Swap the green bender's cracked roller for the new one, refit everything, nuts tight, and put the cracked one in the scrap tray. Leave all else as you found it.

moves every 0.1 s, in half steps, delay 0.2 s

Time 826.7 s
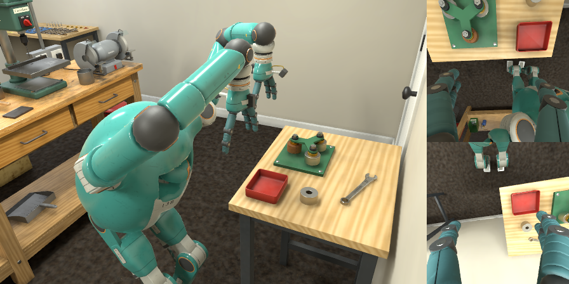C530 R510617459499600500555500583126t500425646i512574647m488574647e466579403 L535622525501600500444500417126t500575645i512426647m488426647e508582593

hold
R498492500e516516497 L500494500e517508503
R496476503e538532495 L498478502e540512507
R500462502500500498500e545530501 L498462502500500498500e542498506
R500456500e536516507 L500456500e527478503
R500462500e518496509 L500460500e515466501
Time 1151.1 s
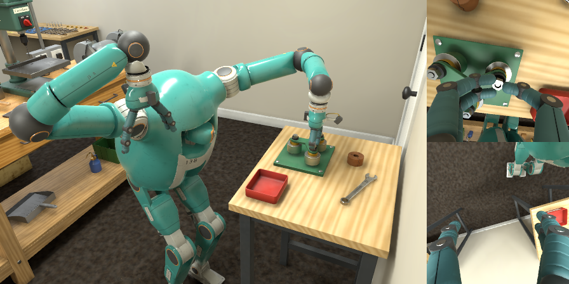C530 R451607447500600500568500573126t500425646i512574647m488574647e388584429 L580663515500600500451500413008t500515629i512489631m488491630e584605590

L501502496498618502500
L501502496498620502500
L499502496498620502500e502504498
L499502496500618502500
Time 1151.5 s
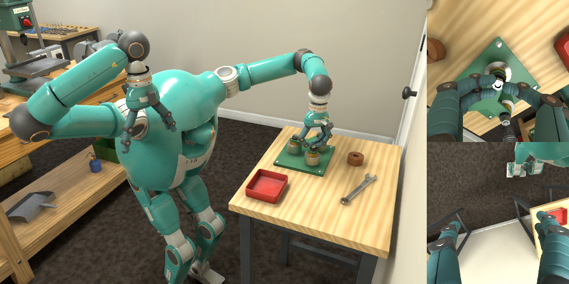C530 R451607447500600500568500573126t500425646i512574647m488574647e388584429 L580663515500600500401500483008t500515629i512489631m488491630e584606590

L500502498500618502500
L500502498498620502500
L500502498498620502500e500500500
L498502498498620502500
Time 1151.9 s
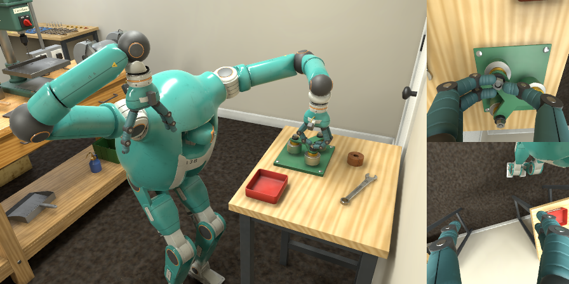C530 R451607446500600500568500573126t500425646i512574647m488574647e388585429 L580663515500600500425500566008t500515629i512489631m488491630e584608589

L498502498500592502500
L498502498500546500500
hold
hold
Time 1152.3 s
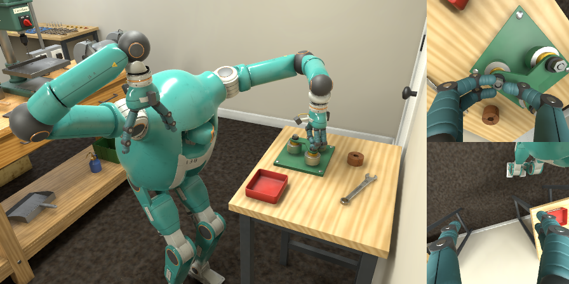C530 R451607446500600500568500573126t500425646i512574647m488574647e388584429 L580663515500600500489500599008t500516629i512489631m488491630e584608590

L498502500500494502500t500496498i500506496m500502499
L498502500500484500500t500499500i500502499m500501500
L498502500502444500500t500501500i500499500m500499500
L500502500502404500500t500502500i500497500m500498500
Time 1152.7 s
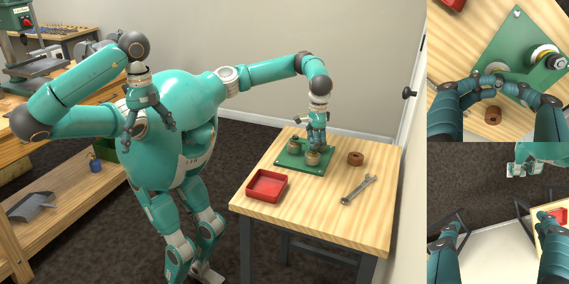C530 R451607446500600500568500573126t500425646i512574647m488574647e388584429 L580663515500600500489500599008t500516629i512489631m488491630e584608590

L500502498500384498500t500504500i500496500m500497500e498490502
L500502498500380498500t500505500i500495500m500496500
L500500500500382498500t500505501i500493500m500493500
L500500500502382500500t500502500i500495499
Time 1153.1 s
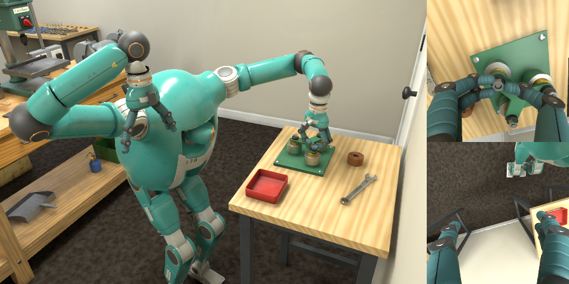C530 R451607446500600500568500573126t500425646i512574647m488574647e388584429 L580663514500600500427500569014t500519629i512487631m488488630e584608589

L500498500502382498500t500499500
L500500500502382498500i500499500e500490498
L500500500500382498500
L502500500500382498500
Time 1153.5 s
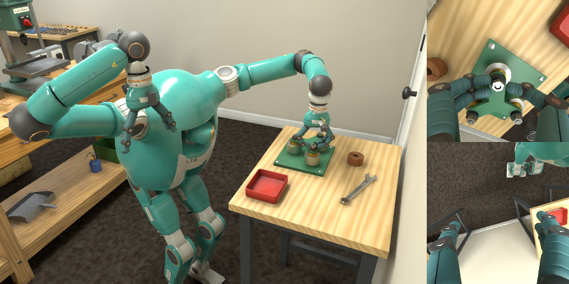C530 R451607446500600500568500573126t500425646i512574647m488574647e387584429 L580663514500600500401500488022t500521629i512481630m488482630e584607589

L502498500500382498500
L500500500500382500500e500494500
L500500500500382500500
L500500500502380498500
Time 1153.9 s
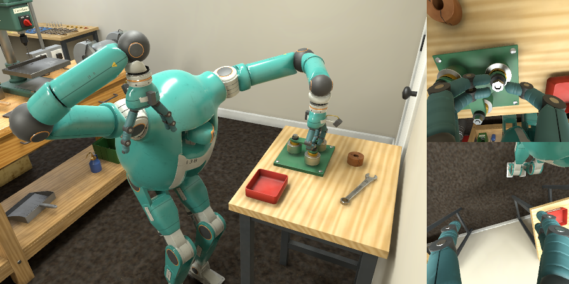C530 R451607446500600500568500573126t500425646i512574647m488574647e388584429 L580663514500600500447500415021t500520629i512481631m488482630e584606590

L500502500502380498500e500494498
L500500500502382498500
L500500500500382498500
Re500502500 L500502500500382500500e498492500
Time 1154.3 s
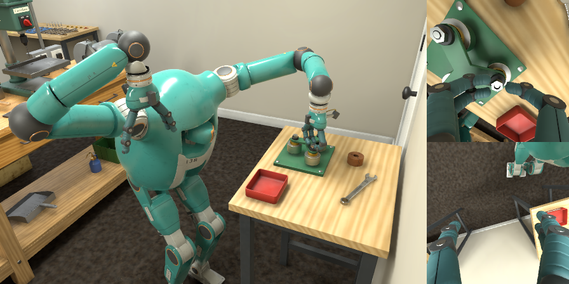C530 R451607446500600500568500573126t500425646i512574647m488574647e387584429 L580663514500600500532500405021t500520629i512481631m488482630e584605590

L500500502500382500500
L500498500502382498500
L500500500502382498500
L500500500500382500500e498494498
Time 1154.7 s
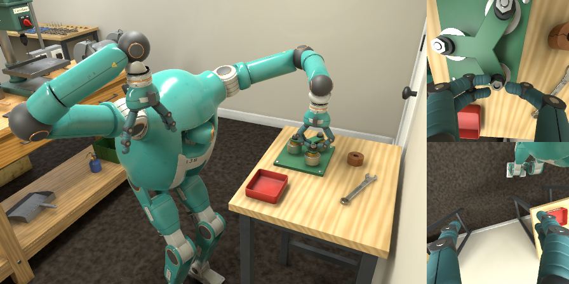C530 R451607446499600500568500573126t500425646i512574647m488574647e387584429 L580663515500600500594500465021t500520629i512481631m488482630e583603590

L500500500500382500500
L498500500502382498500
L500498500502382498500e498490498
L500500500500390500500
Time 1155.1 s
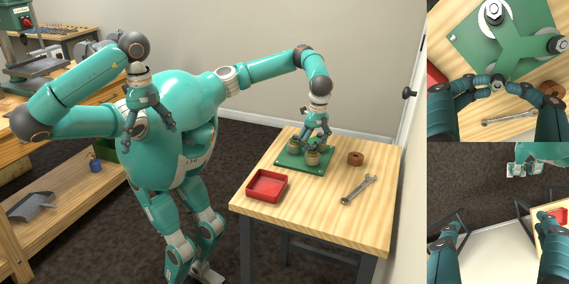C530 R451607446500600500568500573126t500425646i512574647m488574647e388585429 L580663515500600500587500550021t500520629i512481631m488482630e583602590

L500500500500430500500
hold
L500500500500496500500
hold
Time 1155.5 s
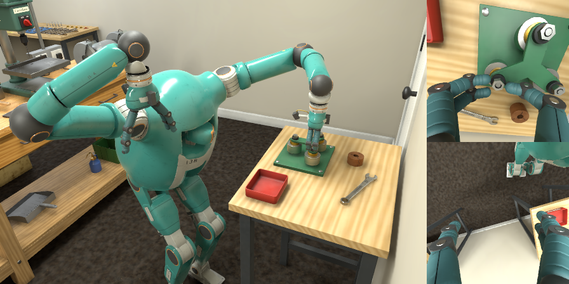C530 R451607446500600500568500573126t500425646i512574647m488574647e388585429 L580663515500600500540500592021t500520629i512481631m488482630e583601590

hold
Lt500496500i500504500m500504500
Lt500495500i500505500
Li500505500m500504501
Lt500501500i500505500m500505500
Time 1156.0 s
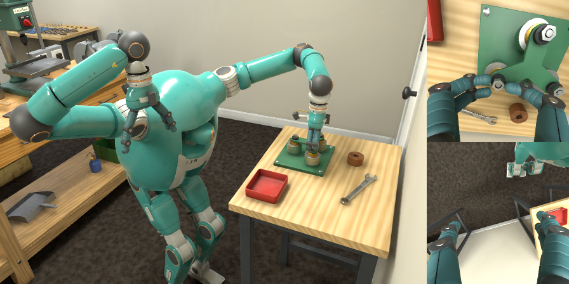C530 R451607446500600500568500573126t500425646i512574647m488574647e388585429 L580663515500600500539500592018t500518629i512483631m488483630e583601590

Li500505500m500505500
Li500505500m500505500
Li500501500m500505500
Lm500505500
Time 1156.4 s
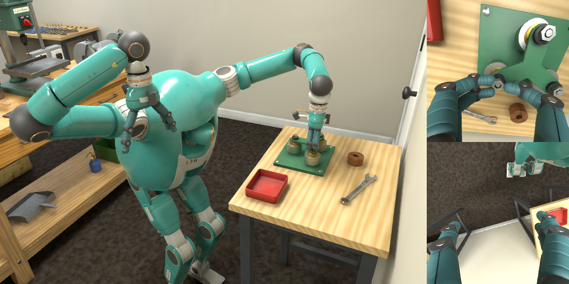C530 R451607446500600500568500573126t500425646i512574647m488574647e388585429 L580663515500600500539500592012t500518629i512488631m488489630e583601590

Lt500499500i500501499m500501500
Lt500496499i500503498m500502498
Lt500494498i500505498m500503497
hold
L500500502500508500500
L500500502500550500500m500504498
L500502502500594500500t500495497i500506497m500505497
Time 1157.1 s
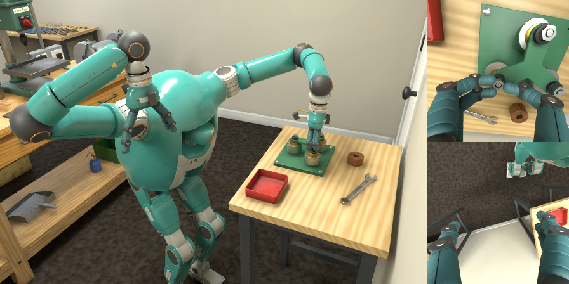C530 R451607446500600500568500573126t500425646i512574647m488574647e388585429 L580663514500600500539500592010t500517629i512489631m488491631e583601590

L500502502500614500500t500495497i500507496e500502502
L502502502498618502500
L502502502498620502500
L502502502500620502500
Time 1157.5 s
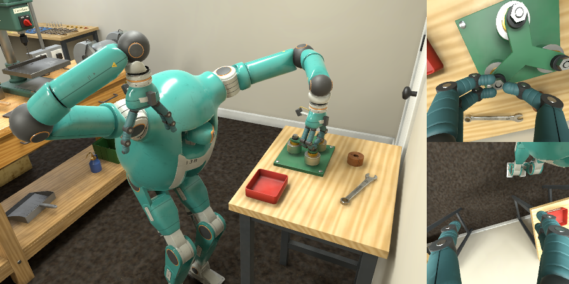C530 R451607446500600500568500573126t500425646i512574647m488574647e388585429 L580663514500600500583500556009t500516629i512488631m488491631e583602590

L502502500500620500500e501504496
L504502499498620500500
L504502499498620502500
L504502499500620502500
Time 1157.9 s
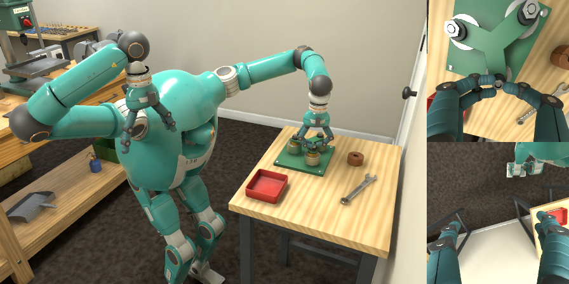C530 R451607446500600500568500573126t500425646i512574647m488574647e388584429 L579663515500600500596500471009t500516629i512488631m488491631e583603589

L504502499498620500500e500504500
L504502497498620500500
L504502497498620502500
L504502497498620502500e502504498
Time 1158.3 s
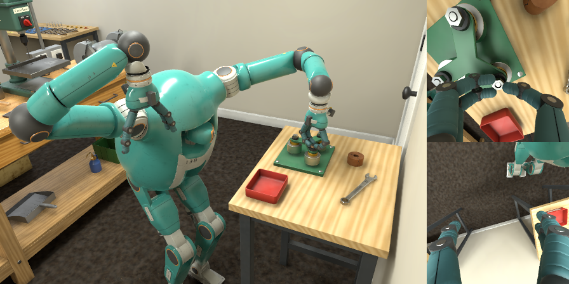C530 R451607446500600500568500573126t500425646i512574647m488574647e388584429 L579663515500600500537500407009t500516629i512488631m488491631e584604590

L504502497498620500500
L501502496498620500500
L501502496498620502500e502504498
L501502496498620502500
